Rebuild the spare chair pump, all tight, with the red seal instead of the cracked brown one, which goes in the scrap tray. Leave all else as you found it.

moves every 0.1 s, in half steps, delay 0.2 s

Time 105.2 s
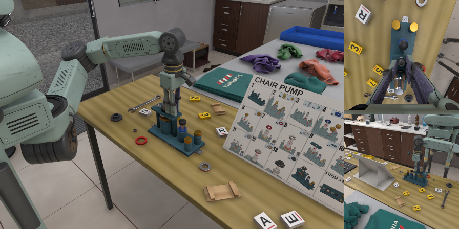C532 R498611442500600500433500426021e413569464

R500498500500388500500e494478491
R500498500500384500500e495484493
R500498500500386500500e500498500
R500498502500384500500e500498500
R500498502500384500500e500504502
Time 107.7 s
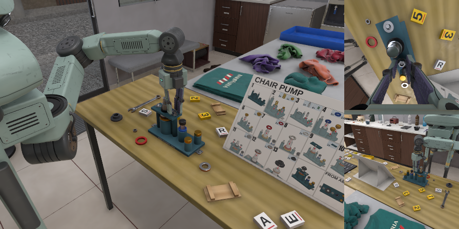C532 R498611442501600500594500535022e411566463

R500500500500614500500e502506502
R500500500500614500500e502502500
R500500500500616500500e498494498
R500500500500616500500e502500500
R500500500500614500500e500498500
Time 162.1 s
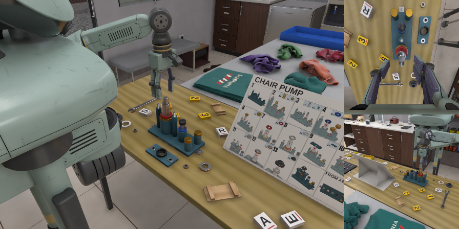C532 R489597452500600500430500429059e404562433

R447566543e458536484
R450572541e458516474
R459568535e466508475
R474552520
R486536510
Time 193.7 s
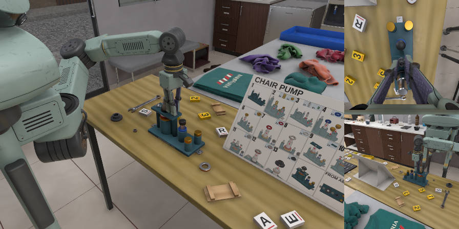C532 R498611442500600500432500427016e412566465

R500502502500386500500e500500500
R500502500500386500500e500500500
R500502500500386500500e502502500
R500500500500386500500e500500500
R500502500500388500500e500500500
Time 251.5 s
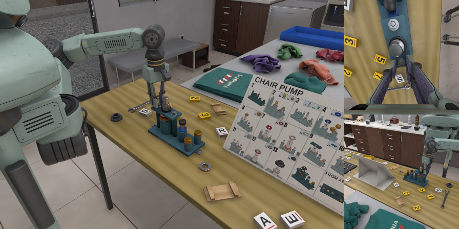C532 R483611458500600500412500452021e394568460

R498500500500614502500e500498500
R498500500500612500500e499490496
R498500500500614500500e498494498
R498500502502614500500
R500500502502612500500e507518507
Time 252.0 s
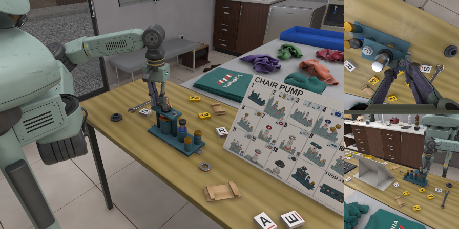C532 R483611457500600500413500549015e394569461

R500500502500596500506e502506502
R500500502500522500500
R500502500500440500500e493462484
R500500500500396500500
R500498500500386500500
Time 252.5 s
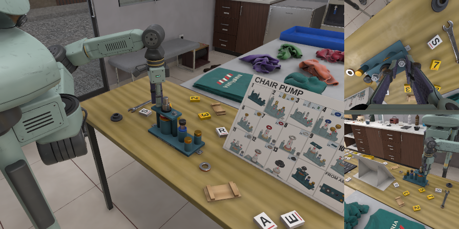C532 R483611458500600500472500596022e395571462

R500500500500386500500e497468485
R500500500500388500500e498482491
R500500500500388500500e500500500
R500500500500386500500e498494498
R500500500500390500500e500500500
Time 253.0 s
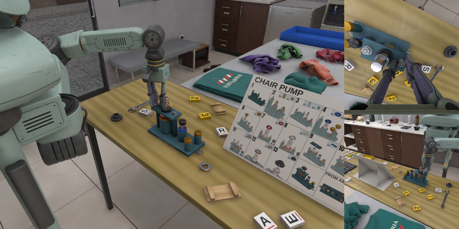C532 R483611458500600500405500530021e393561457

R500500500500390500500e498500500
R500500500500388500500e500504502
R500500500500402500491e500504502
R500500500500480500500
R500500500500562500500
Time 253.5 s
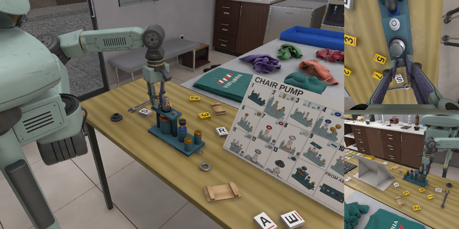C532 R483611458500600500426500433021e393561457

R498500498500606500500
R498500498500612500500e505536515
R498500498500616500500e505518507
R498500498500616502500e502504502
R498500500500618502500e502504502
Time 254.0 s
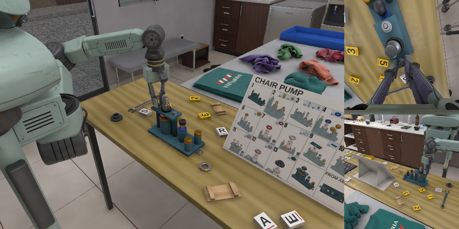C532 R483612458500600501405500469015e394569461

R498500500500614502500e500498500
R498500500500612500500e500502500
R498500500500614500500e499512504
R498500502500612500500e502506502
R498500502500606502500
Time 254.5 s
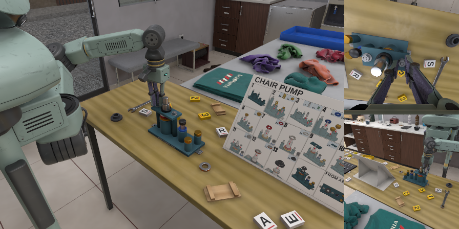C532 R483612457500600500425500567015e394570461

R498500502500566502500e505512505
R500500502500524500500
hold
hold
R500500502500454500506
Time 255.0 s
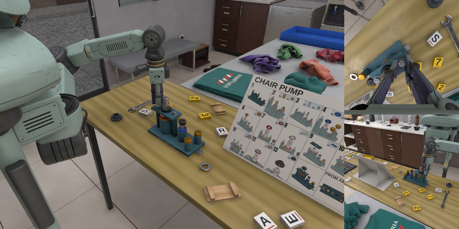C532 R483612457500600500487500599015e395573462

R500498502500408500500
R500498502500386500500e488446477
R500500500500386500500
R500500500500386500500
R498500500500386500500e498480489
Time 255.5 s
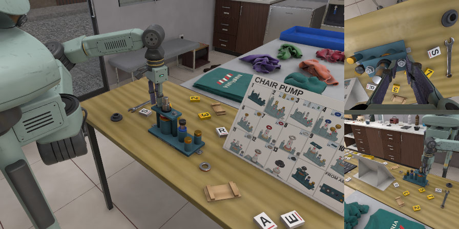C532 R483611458500600500440500580021e394567460

R500500500500390500500e502504502
R500500500500388500500e502504502
R500500500500388500500e502506502
R500500500500388500500e499494496
R500500500500388500500e500498500
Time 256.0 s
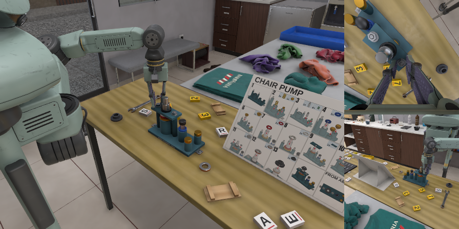C532 R483612458500600500401500489021e393561457

R500498500500402500491
R500500500500478500500
R500500500500562500500
R500502500500604500500
R500500498500612500500
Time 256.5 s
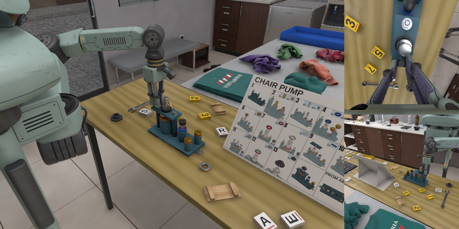C532 R482611458500600500436500423018e393561457

R498500498500612500500e506528511
R498500498498614500500e503514505
R498500498500614502500e500500500
R498500498500614502500e504506503
R498500500500614502500e500498500
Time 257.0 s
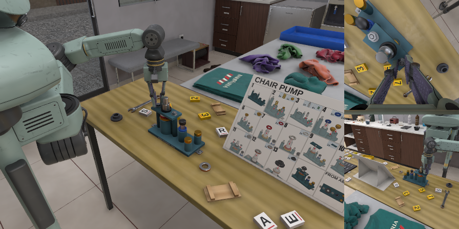C532 R483611458500600500401500511015e394570461

R498502500500616500500e502508502
R498502500500612500500
R498502500500600500510
R498500500500522502506
R498500502500440502500
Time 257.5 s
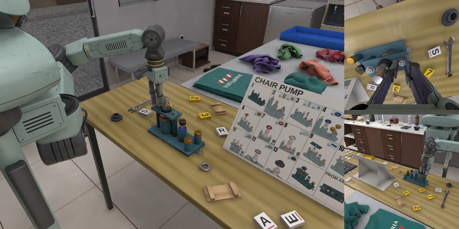C532 R483611457500600500458500591015e395573462

R500500500500398500500e487452481
R500500500500388500500
R498500500500388500500
R500500500500388500500
R500500500500388500500e496478489
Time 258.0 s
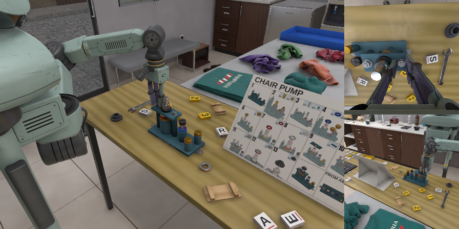C532 R483612458500600500424500565022e394567460

R500498500500388498500e497492495
R500500500500390498500e498502500
R500500500500390500500e502504502
R500500500500388500500e502500500
R500500500500402500487e500496498
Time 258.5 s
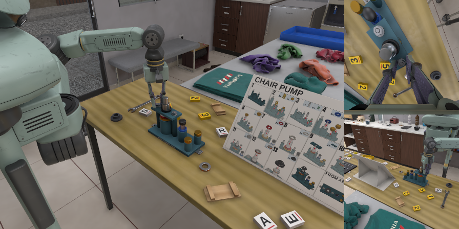C532 R482612458500600500405500469022e393561457

R500500500500476500500
R500500500500562500500
R500500500500604500500
R498500498500614500500
R498500500500616500500e504522509
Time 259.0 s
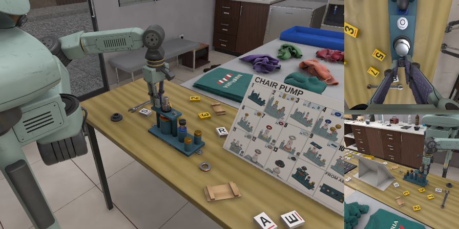C532 R483612458500600500424500435015e393565459

R498500500500614500500e502506502
R498500500500614500500e500496498
R500500500500482500500e500500500
hold
hold
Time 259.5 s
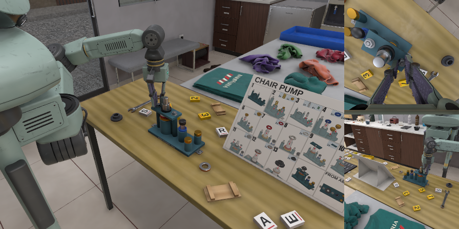C532 R483612457501600500405501530016e394570461

hold
hold
R500500500500500500510
R500500500500500500507
hold
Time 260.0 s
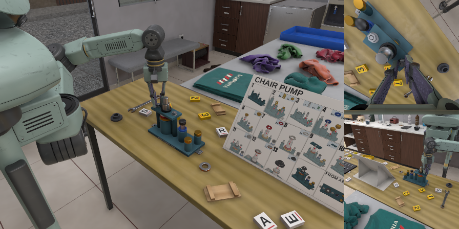C532 R483612458501600500400501502015e394570461

hold
R500498500
R500488500
R500474500
R500462500500500502500
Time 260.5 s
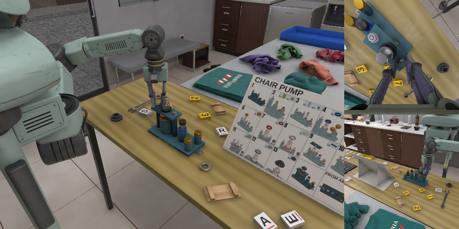C532 R483612458501600500400501502022e394570461

R500456502500496502500
R496466509500486500500
R493480517500474500500
R491496527500468500500
R492506533500464500500
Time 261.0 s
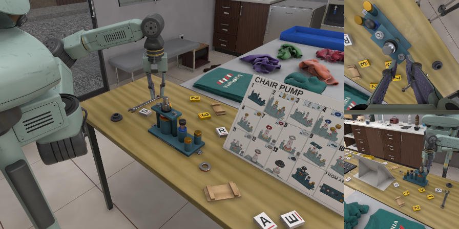C532 R482602459500600500400500495022e395566460

R492512533500462500500
R490514533500462500500
R488514532500462500500
R490514533500464500512
R490514533500464500500
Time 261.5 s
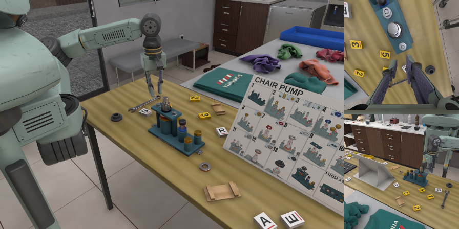C532 R480604467500600500407500462022e393564458

R490514533500462500500
R490514533502462500500
R490516533502462500500e493490493
R490516533500464500500
R490514533500462500500
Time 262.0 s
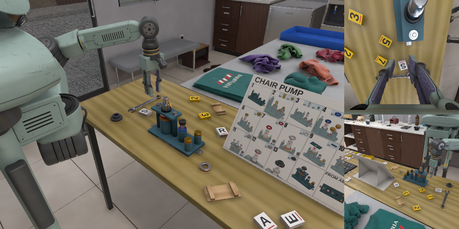C532 R477608476500600500426500433034e390563457

R490514531500462500500
R490514533502464500500
R490514533502464500500
R490514533500464500500
R490516533500462500500
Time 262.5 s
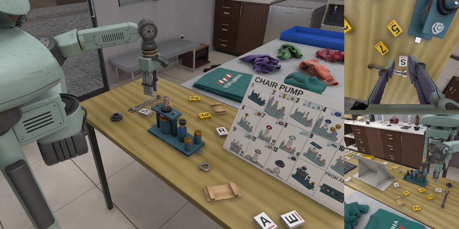C532 R474612485500600500452500412034e390562456

R490516531500462500500
R492516531502462500500
R490516533502464500500
R490516533500464500500e499516506
R490516531500462498500e498530512
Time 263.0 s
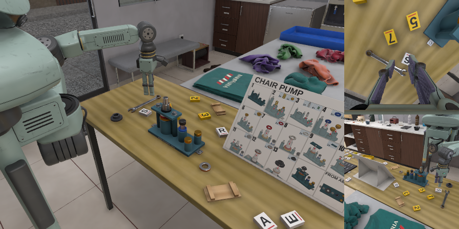C532 R472616492499600500482500402034e390562456

R492516531500462500500e500524510
R490516531500464500500
R490518531502464500500
R490520531502462500500
R491520529500462500500
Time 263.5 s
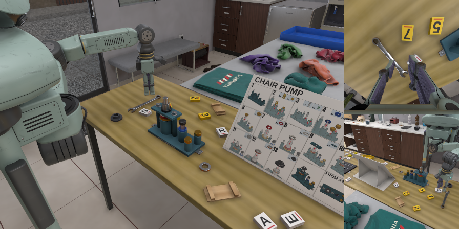C532 R469621502500600500520500402034e390567458

R491520529500462500500
R491522527500464500500
R493524527502464500500
R494528523502462500500
R495528517500464500500
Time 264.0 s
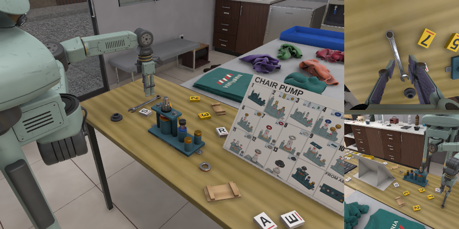C532 R467626509500600499552500415034e391568459

R496528509500474500500
R499522506500484500500
R500512502
hold
hold
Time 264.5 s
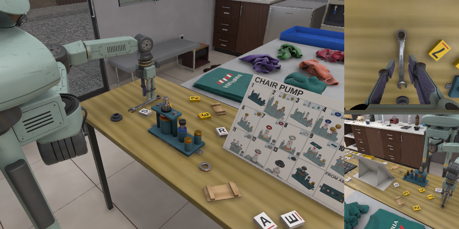C532 R466633513500600500571500430034e392570461

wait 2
R497506495
R493514493
R490526490500498500500
R490532490
R493526495
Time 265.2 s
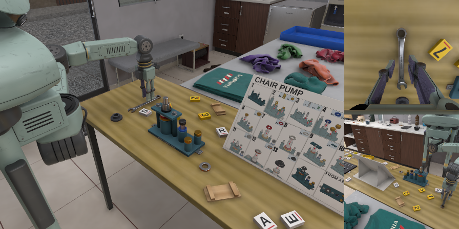C532 R465634512500600500571500430034e391571460

R496518499
R500508500
hold
hold
R500500500500500498475
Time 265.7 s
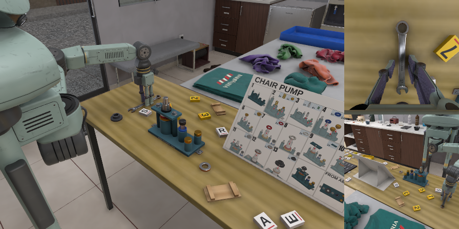C532 R463640511500600500572500430034e389573460

R500500500
hold
hold
hold
hold
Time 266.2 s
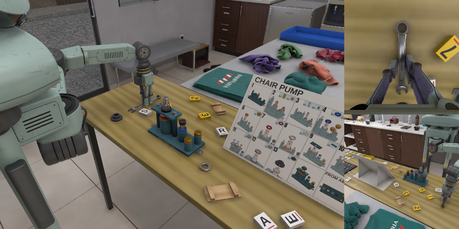C532 R464640511501600500572500430017e389573460

hold
hold
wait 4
R500486500
R500474500
R500460498
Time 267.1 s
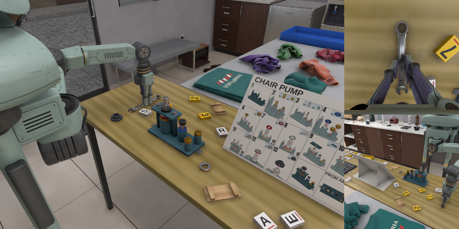C532 R464640511500600500572500430016e389573460

R501454492
R503450474500498502500
R505448452500496502500
R508450426500494500500e477482481
R509452408500494500500e471494482
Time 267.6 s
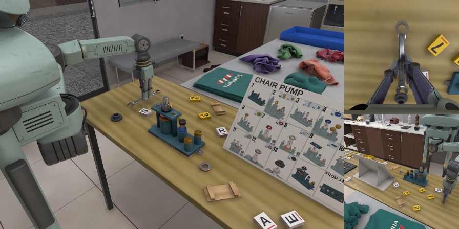C532 R464630508500600500572500431016e388568458

R510458402498494500500e475488481
R511460398498494500500e479480480
R512462392498494500500e484496489
R512464394498494502500e489500494
R512464392498492500500
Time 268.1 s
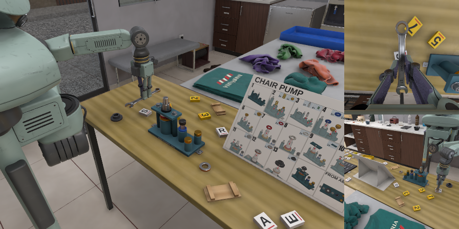C532 R466618485500600501576500435016e382563453

R512466394498492500500
R514466393498494500500e505484495
R513470399498494502500e513500508
R510480416e513500508
R506492434498496500500
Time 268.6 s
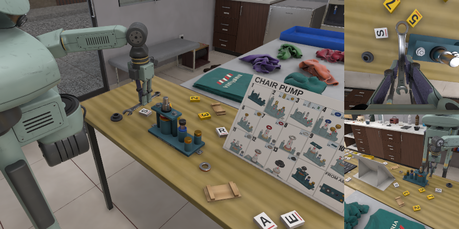C532 R469609457500600501579501439016e380559449

R505506460
R504514478498498500500
R503512493
hold
R500500500
